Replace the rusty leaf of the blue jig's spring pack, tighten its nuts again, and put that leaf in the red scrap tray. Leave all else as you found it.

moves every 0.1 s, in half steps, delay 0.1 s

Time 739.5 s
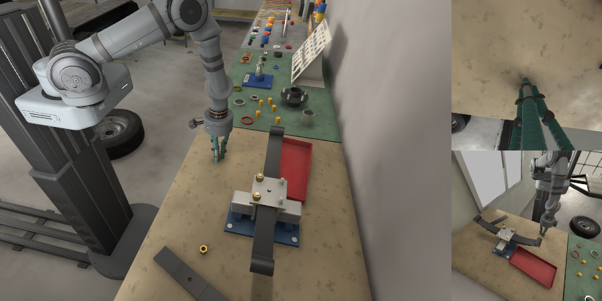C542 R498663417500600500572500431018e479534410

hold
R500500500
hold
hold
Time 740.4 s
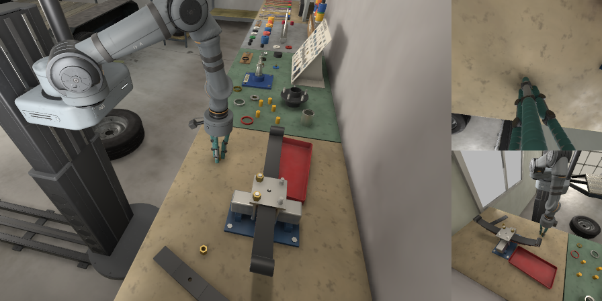C542 R499663417500600500572500431025e479534410

R500498500
R500486500
R500470500500504500500
R505454493500524500500
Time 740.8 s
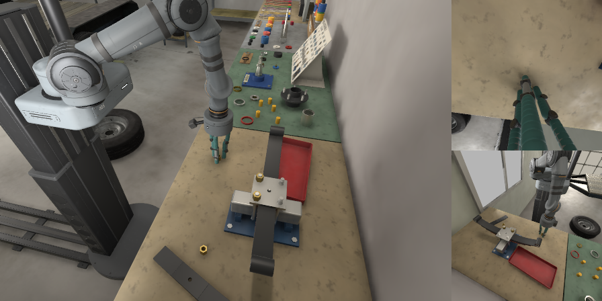C542 R499661417500600500572500431030e478531409

R509444484500548500500
R516448470498572500500
R523454458498592500500
R526460453500602500500
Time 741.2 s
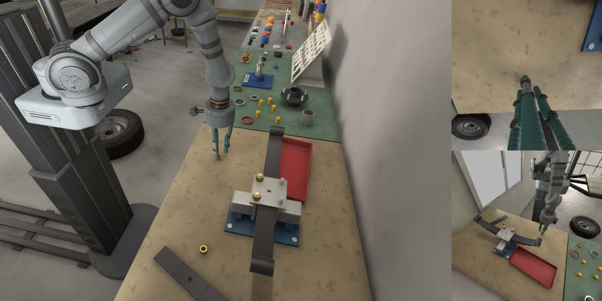C542 R500651413500600500545500411030e476524405

R528462451500604500500
R528462451500604500500
R526462453498604500500
R526460453498604500500
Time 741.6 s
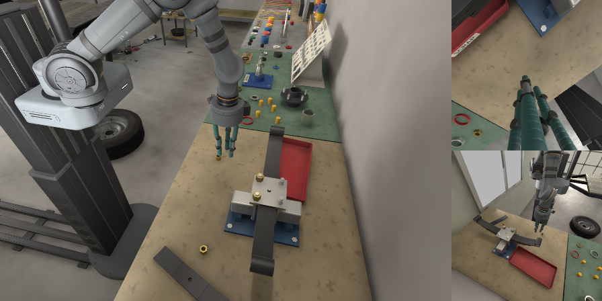C542 R506642403500600501468501405030e475519396

R526460453498602500500
R526462451498604500500
R526462453498604498500
R528462453498602498500
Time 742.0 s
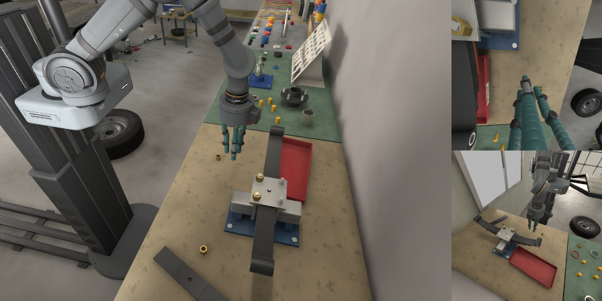C542 R512633392499600501410500456030e474515389

R528460451498602500500
R526462451498604500500e494496473
R528462453498604498500
R528466451498604498500
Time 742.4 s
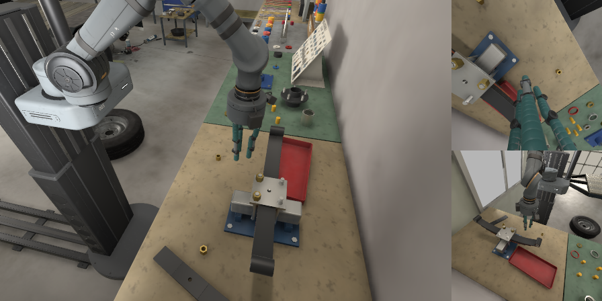C542 R518624381500600500405500533030e473513383

R529470448500604500500
R531480446500604500500
R532490441498600500500
R529506448498586500500
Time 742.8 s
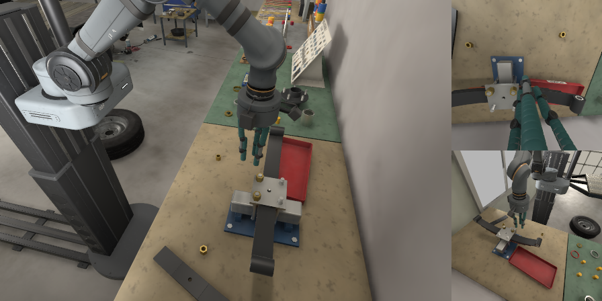C542 R524618370500600501457499590030e474513377

R525520457498568498500
R515532474498542498500
R506538490498520498500
R500534500
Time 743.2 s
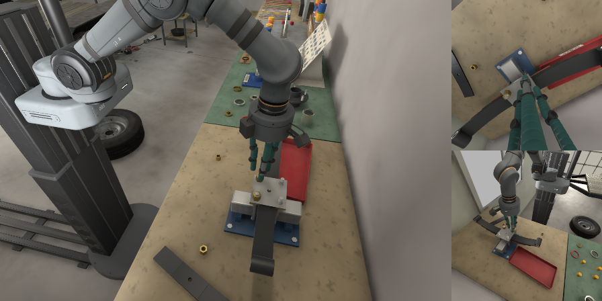C542 R529623360500600500510500600030e480520373

R498526502500500500478
R500514500
R502504498
hold
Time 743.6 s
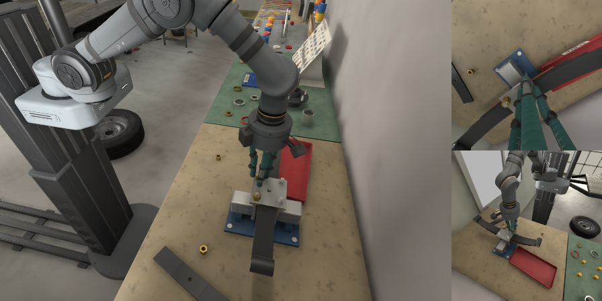C542 R529627360500600500511500599021e481522373

hold
hold
hold
hold
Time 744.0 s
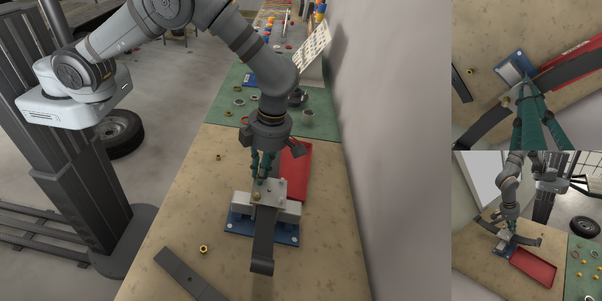C542 R529627360500600500511500599018e481522373

hold
hold
R500500498500466500500
R500500498500432500500
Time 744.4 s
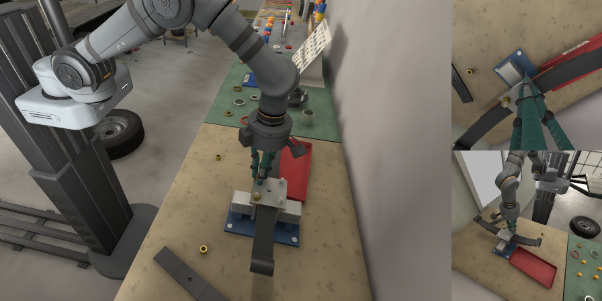C542 R529627360500600500511500599018e481522373

R500500498500408500500
R500500498502394500500
R500500498502390500500
R500500498502390500500e492508492
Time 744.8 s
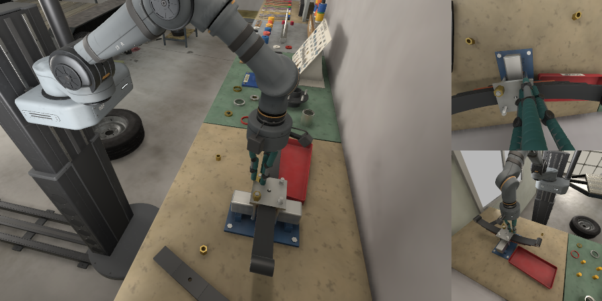C542 R529627360500600500449500586018e480522372

R500500498500388500500
R500500498500388500500
R500500498502390500500
R500500498502390500500
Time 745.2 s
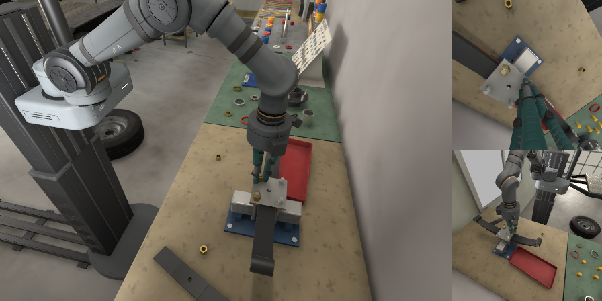C542 R529627360500600500402500520018e479523372

R500500498500388502500
R500500498500388502500
R500500498502390500500
R500500498502390500500
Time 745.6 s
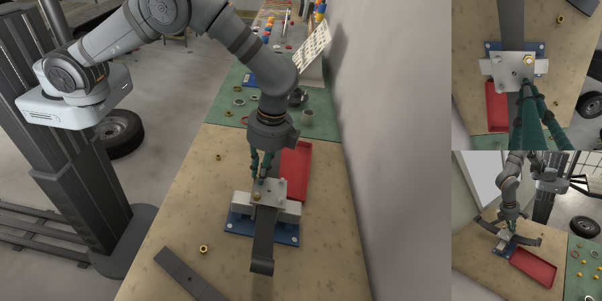C542 R529627360500600500419500441018e479524371

R500500498500388502500
R500500498500388502500
R500500498500390502500
R500500498500390500500e497506497
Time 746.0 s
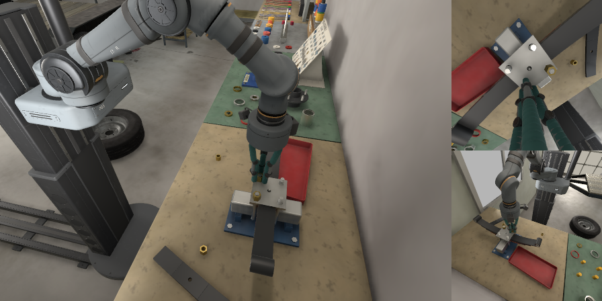C542 R529627360500600500500500400018e479524371

R500500498500390500500
R500500498500388502500
R500500498500388502500
R500500498500390502500
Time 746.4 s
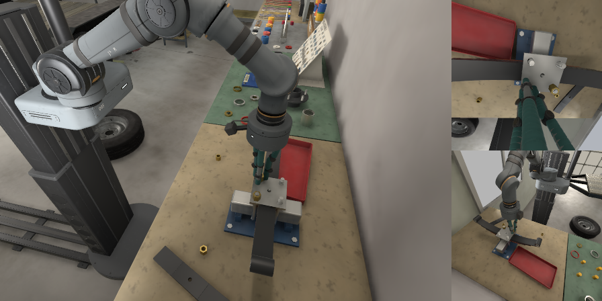C542 R529627360500600500567500426018e478525371

R500500498500390500500
R500500498500392500500
R500500498500402502500
R502500498500420502510
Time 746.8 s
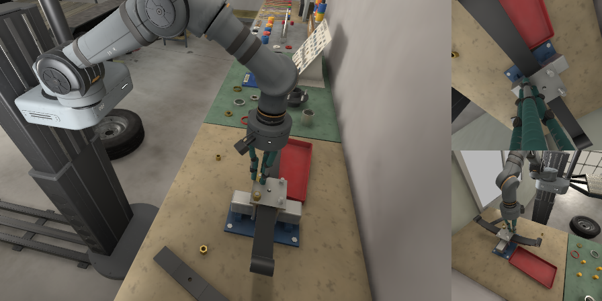C542 R529627360500600500600500500018e478525371

R500500498500458500500
R500500500500496500500
R500500502500534500500e498506498
R500500502500564500500
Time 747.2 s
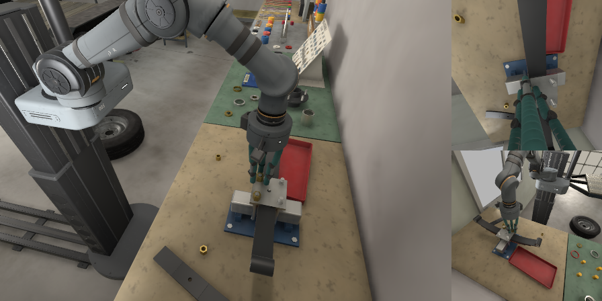C542 R529627360500600500594500533028e478525370

R498500500500588500500
R500500500500604500500
R500500500500610500500
R500500500498610500500
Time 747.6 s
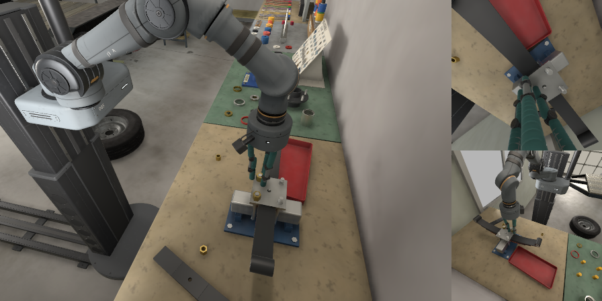C542 R529627360500600500596500472028e478525370

R500500500498610500500
R500500500500610500500
R500500500500610500500
R500500500500610500500e498500498
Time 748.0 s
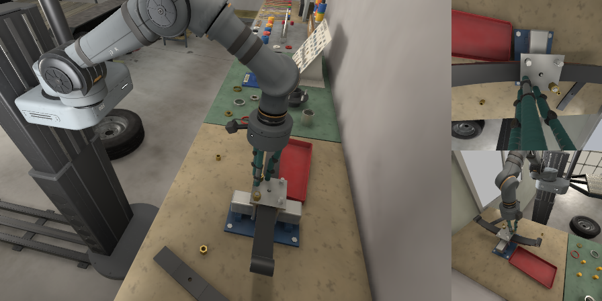C542 R529627360500600500543500410028e479525371

R500500500498608500500
R498500500498608500500
R500500500500610498500
R500500500500610498500
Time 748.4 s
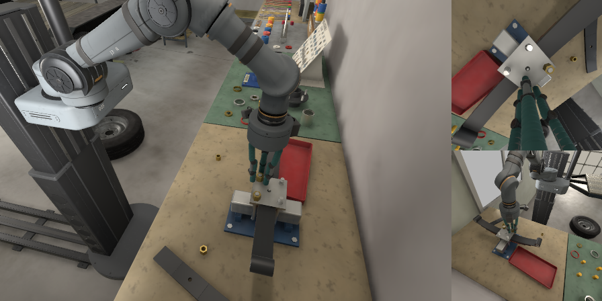C542 R529627360499600500463500407028e479524371

R500500500500610500500
R500500500498610500500e498502500
R500500502498610500500
R500500500500610500500
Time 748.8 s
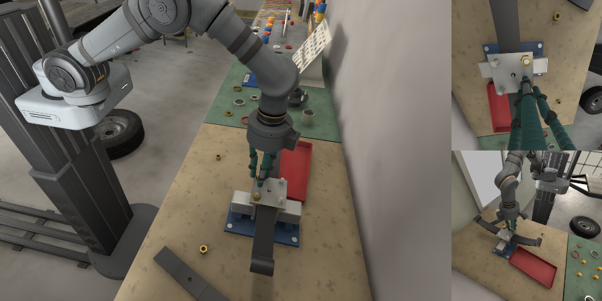C542 R529627360500600500406500465028e479524371

R500500500500610500500
R500500500498610500500
R500500502498610500500
R500500500498610498500
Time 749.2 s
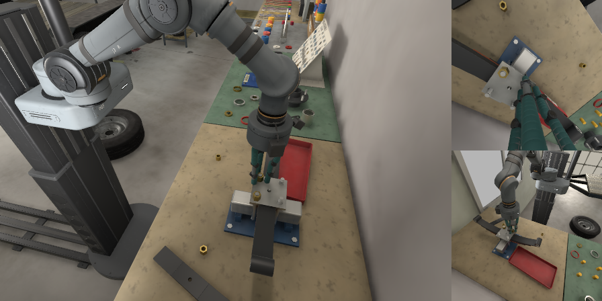C542 R529627360500600500412500547028e480523371

R500500500498610498500
R500500500500606500500
R500500500500594500500
R500500500498578500486
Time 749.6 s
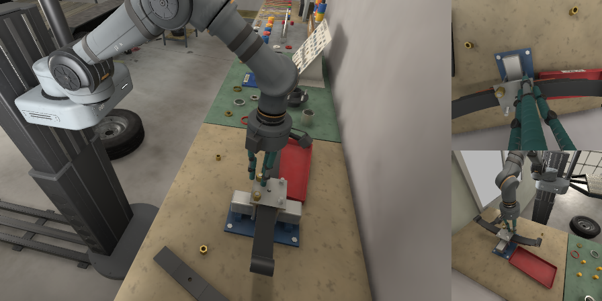C542 R529627360500600500474500597028e480522372

R500500500498548500500
R500500500500522500500
hold
hold
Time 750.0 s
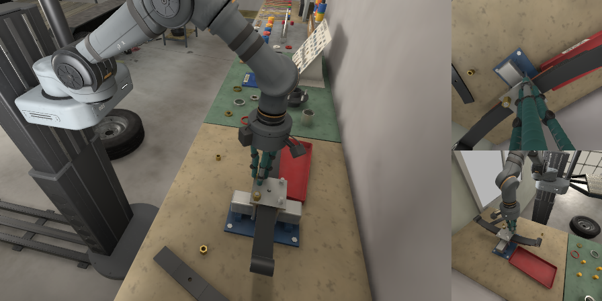C542 R529627360500600500514500599020e481522373

hold
hold
hold
R500498498500464500500
R500498498500428500500
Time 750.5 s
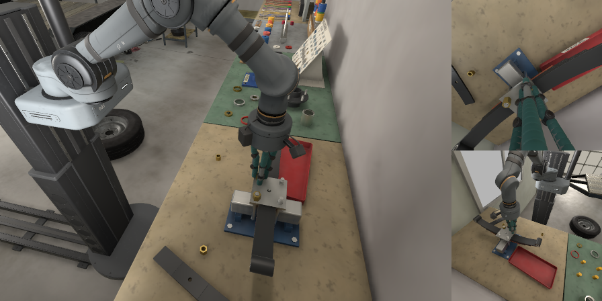C542 R529627360500600500514500599018e481522373

R500498498500406500500e494508493
R500498498500396500500
R500498498502390500500
R500498498502390500500
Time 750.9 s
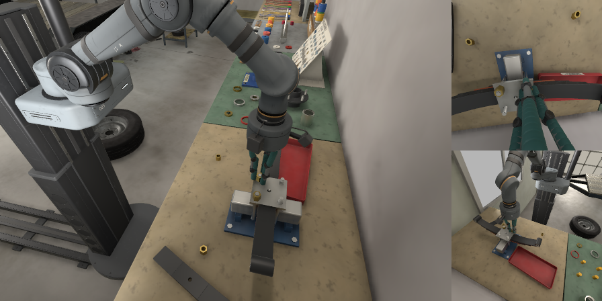C542 R529627360500600500450500587018e480523372

R500498498500390500500
R500498498500390500500
R500498498500390500500
R500498498502390500500
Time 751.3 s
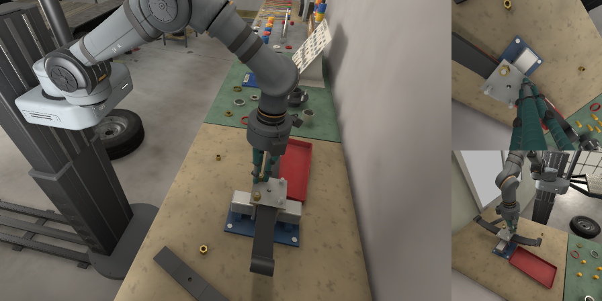C542 R529627360500600500402500521018e479523372

R500498498502392500500
R500498498500390500500
R500498498500390500500
R500498498500390500500
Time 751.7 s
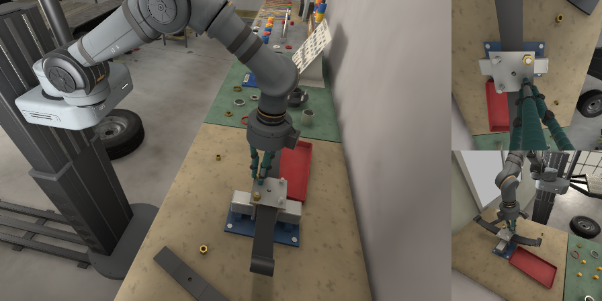C542 R529627360500600500419500442018e479523371

R500498498500390500500e497510495
R500498498500390502500
R500498498500390502500
R500498498500390500500
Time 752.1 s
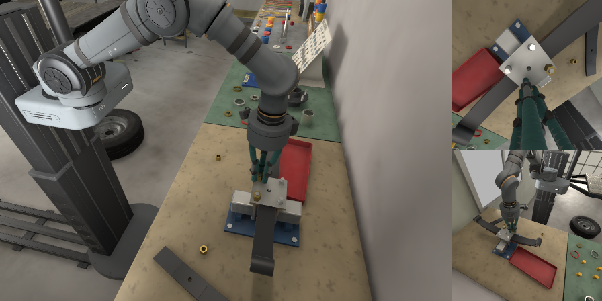C542 R529627360500600500489500401018e478525371

R500498498500390500500
R500498498500390500500
R500498498500390502500
R500498498500390502500
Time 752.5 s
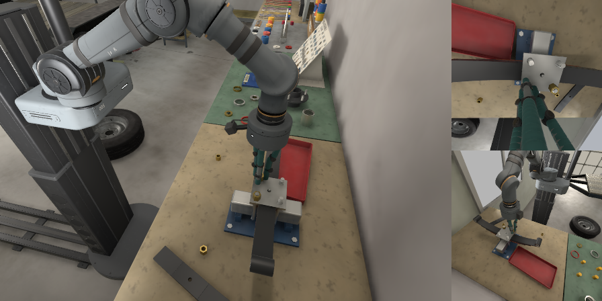C542 R529627360500600500566500425018e478525371

R500498498500390500500
R500498498500392500500
R500498498500402500500
R500498498500418500510
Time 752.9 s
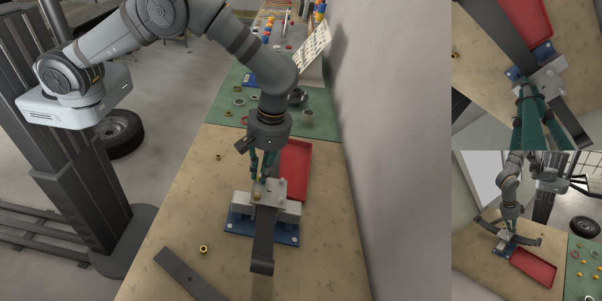C542 R529627360500600500600500498018e478525371

R500498498500454500500
R500500498500494500500
R500502500500534500500
R500500502500564500500e500506498
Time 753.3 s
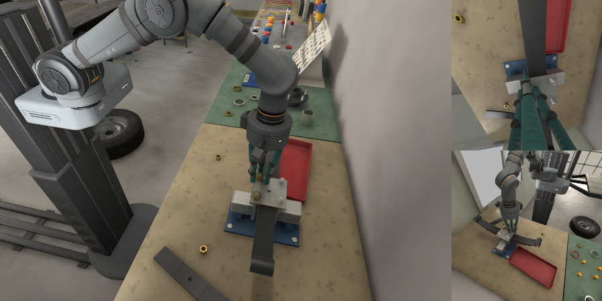C542 R529627360500600500595500530028e478525370

R500500502500588500500
R500500500500604500500
R500500500500610500500
R500500502500610500500
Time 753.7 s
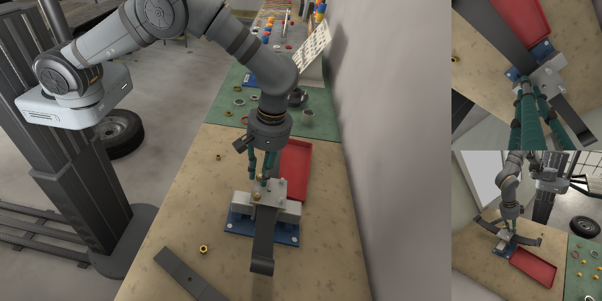C542 R529627360500600500596500472028e478525370

R500500502498610500500
R500500500498610500500
R500500500500610500500
R500500500500610500500
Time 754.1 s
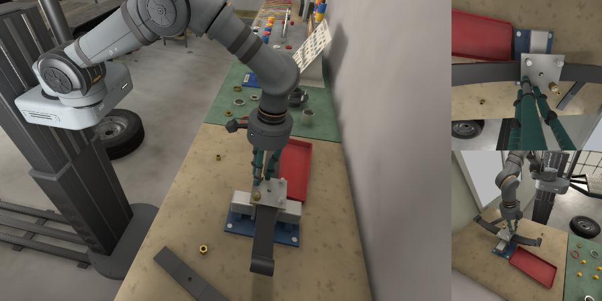C542 R529627360500600500544500410028e479525371

R500500500500610500500e498500498
R500500500498610500500
R498500500498608500500
R500500500498610498500
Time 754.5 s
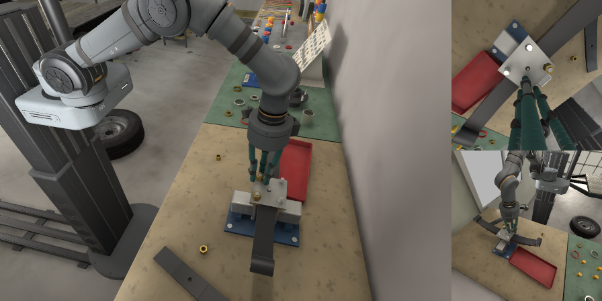C542 R529627360499600500462500407028e479524371

R500500500500610498500
R500500500500610500500
R500500500500610500500e500502498
R502500502498610500500
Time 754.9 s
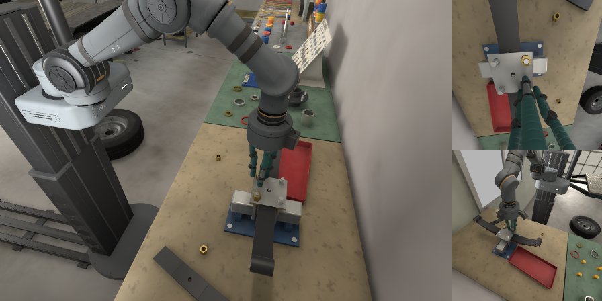C542 R529627360500600500406500466028e479523371

R500500500498610500500
R500500500498608498500
R500500500498608498500
R500498500500610500500
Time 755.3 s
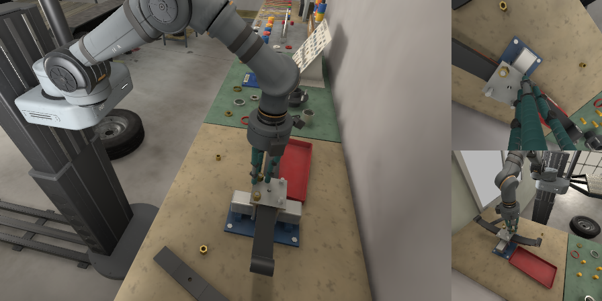C542 R529627360500600500412500547028e479523372

R500500500500610500500
R500500500498608500500
R500500500498596500500
R500500500500576500486
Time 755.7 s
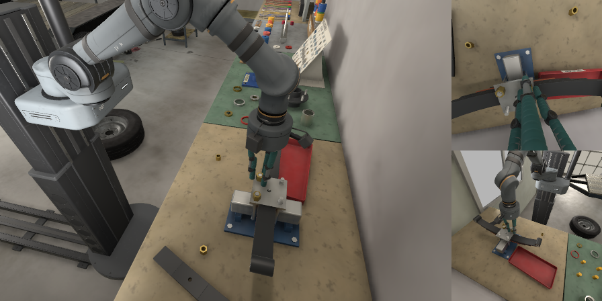C542 R529627360500600500484500599028e480522373

R500500500500546500500
R500500500500522500500
hold
hold
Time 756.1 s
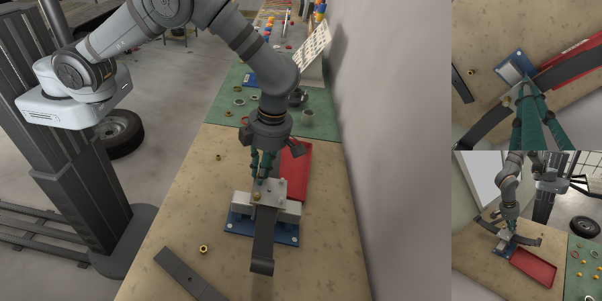C542 R529627360500600500514500599020e481522373

hold
hold
hold
R500500498500464500500e495504495
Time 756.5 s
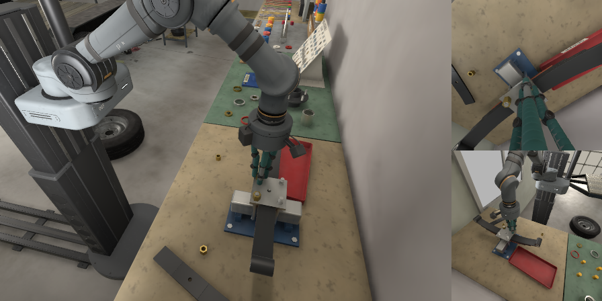C542 R529627360500600500514500599019e481522373

R500500498500428500500
R500500498500406500500
R500500498500396500500
R500500498500390500500
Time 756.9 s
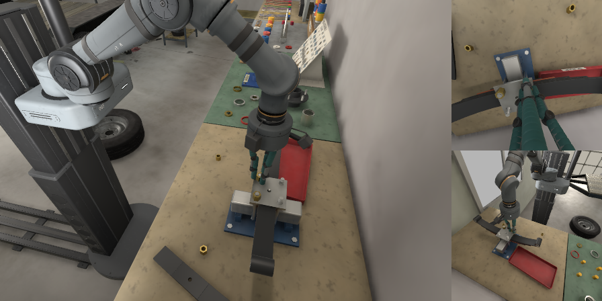C542 R529627360500600500460500592019e480522372

R500500498502390500500
R500500498502390500500
R500500498500390500500
R500500498500390500500
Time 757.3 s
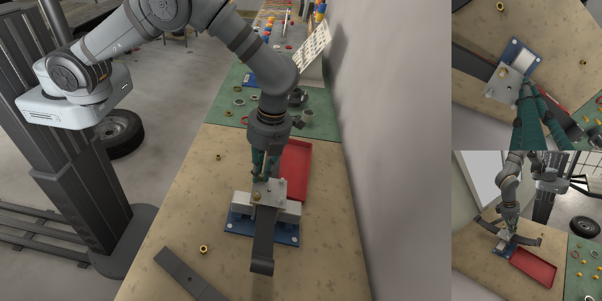C542 R529627360500600500405500531018e479523372

R500500498502390500500e494506493
R500500498500390500500
R500500498500390500500
R500500498500390502500
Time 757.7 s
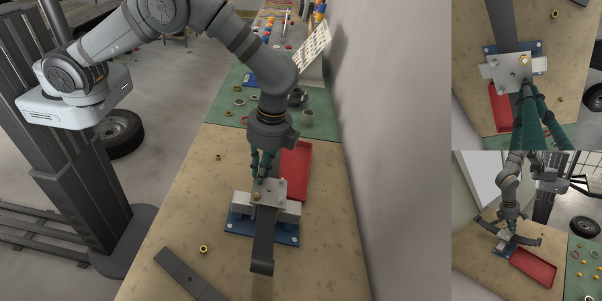C542 R529626360500600500413500451018e479523371

R500500498500390502500
R500500498500390500500
R500500498502390500500
R500500498500390502500
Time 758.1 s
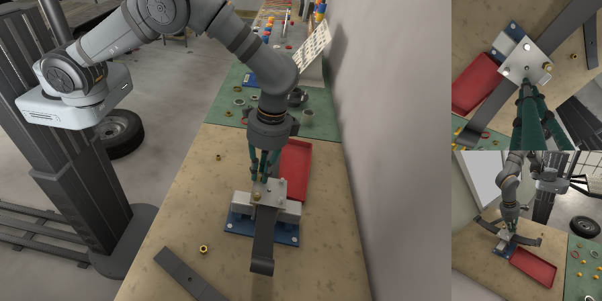C542 R529626360500600500478500402018e479524371

R500500498500392502500
R500500498500390500500e495508495
R500500498500390500500
R500500498500390500500
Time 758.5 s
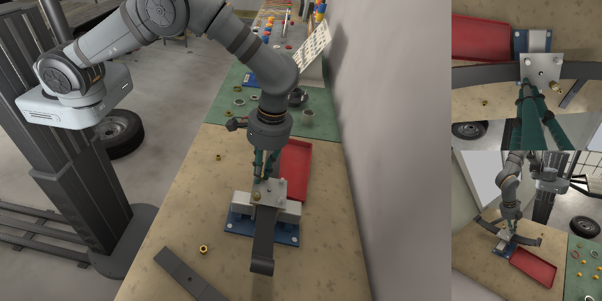C542 R529626360500600500558500418018e478525370

R500500498500390500500
R500500498500390502500
R500500498500392502500
R500500498500400500500
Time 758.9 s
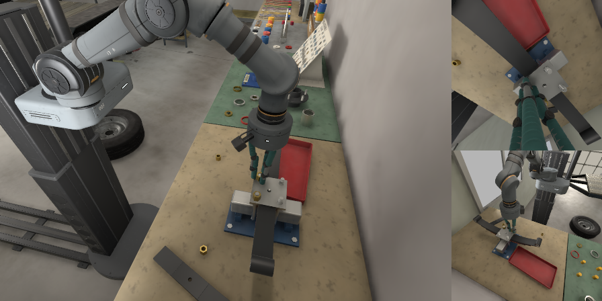C542 R529626360500600500599500488018e478525370

R500500498500416500510
R500500498500454500500
R500500498500496500500
R500500502500536500500
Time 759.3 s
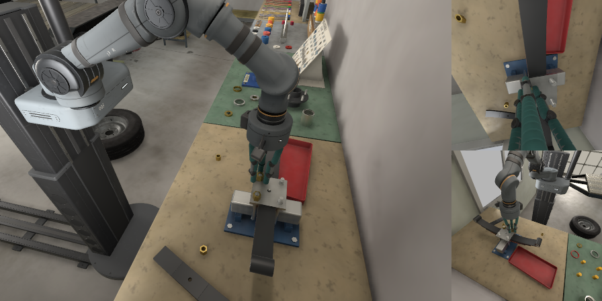C542 R529626360500600500594500535029e478525370

R500498502500564500500
R500500502500588500500
R500500500500602500500e500504498
R500500500498608500500
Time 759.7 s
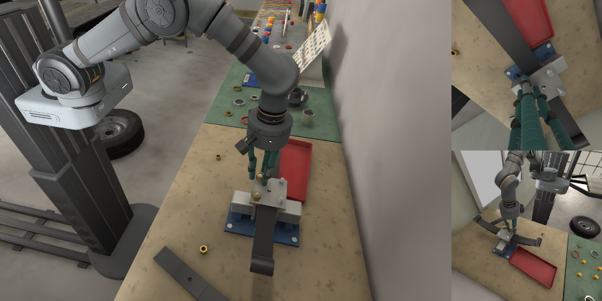C542 R529626360500600500598500482028e478525370

R500500500498610500500
R500500502500610500500
R500500500500610498500
R500500498498610498500
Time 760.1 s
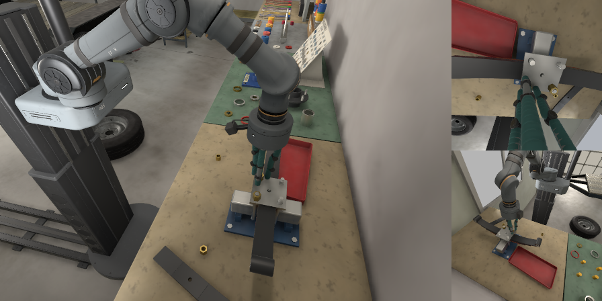C542 R529626360500600500553500415028e478525371

R500500500500610500500
R502500502500608500500
R500500500500610500500e500500498
R500500500498610500500
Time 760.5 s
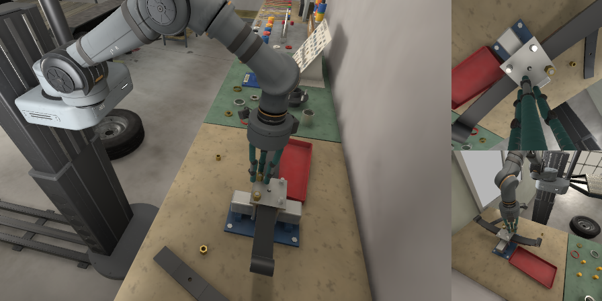C542 R529626360500600500473500404029e479524371

R500500498498610500500
R500500500500610500500
R500500502500608498500
R500500500498610498500e496498501
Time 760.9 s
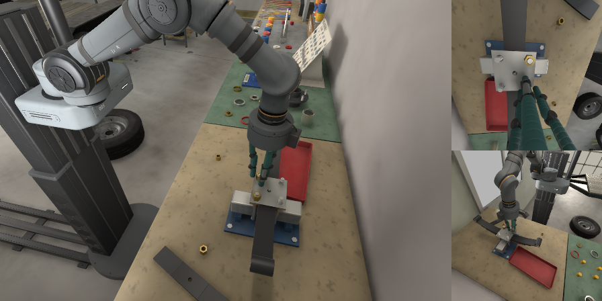C542 R529626360500600501410500456028e479524371

R500500500498610500500
R500500500500610500500
R500500500500610500500
R500500500498610500500
